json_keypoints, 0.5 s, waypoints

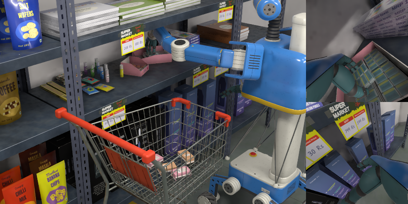R 375 -64 654, 56 66 -50, 60 -74 -31, 96, tips 15 -12 123, 21 106 124, 4 106 125. L 790 146 886, 2 0 -100, -92 40 -2, 61, tips 15 -7 125, 21 -83 126, 4 -82 125. Base. Camera -963 1872 1728, 64 -63 -43, -71 -71 -1
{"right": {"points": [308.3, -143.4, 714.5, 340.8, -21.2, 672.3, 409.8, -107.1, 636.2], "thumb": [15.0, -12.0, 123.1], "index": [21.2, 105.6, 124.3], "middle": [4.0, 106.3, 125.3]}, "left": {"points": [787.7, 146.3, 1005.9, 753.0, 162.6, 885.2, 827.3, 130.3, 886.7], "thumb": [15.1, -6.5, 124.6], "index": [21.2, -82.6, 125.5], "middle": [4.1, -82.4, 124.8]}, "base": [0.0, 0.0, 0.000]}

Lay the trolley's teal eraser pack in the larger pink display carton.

{"right": {"points": [308.3, -143.3, 714.6, 340.8, -21.2, 672.3, 409.9, -107.1, 636.3]}, "left": {"points": [787.9, 147.9, 1004.4, 759.4, 160.6, 883.8, 820.5, 134.4, 884.9], "thumb": [15.7, -22.5, 123.7], "index": [20.9, -73.2, 124.7], "middle": [4.2, -77.4, 124.0]}, "base": [0.0, 0.2, 0.000]}
